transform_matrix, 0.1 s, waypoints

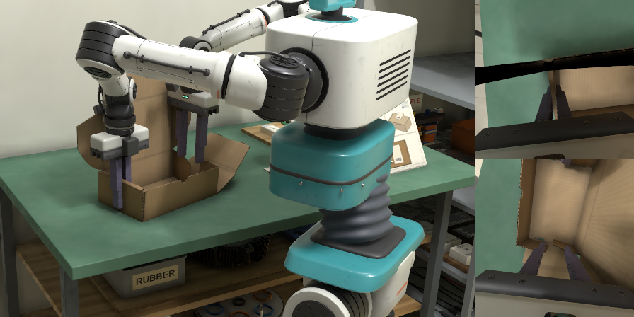R 455 -97 82, 2 0 -100, 99 -17 2, 50. L 490 124 27, 0 0 -100, -18 -98 0, 9. Base. Camera -509 1312 707, 48 -81 -35, -85 -52 4
right matrix: 0.165 0.986 0.022 0.455 0.986 -0.165 0.001 -0.097 0.004 0.022 -1.000 0.082; gripper: 0.050
left matrix: 0.984 -0.181 -0.002 0.490 -0.181 -0.984 0.000 0.124 -0.001 0.001 -1.000 0.027; gripper: 0.009
base: 0.000 0.000 0.000

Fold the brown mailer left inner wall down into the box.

right matrix: 0.170 0.985 -0.001 0.452 0.985 -0.170 -0.003 -0.101 -0.003 0.000 -1.000 0.074
left matrix: 0.985 -0.173 -0.005 0.491 -0.173 -0.985 0.001 0.127 -0.006 0.000 -1.000 0.025; gripper: 0.000
base: 0.000 0.000 0.001
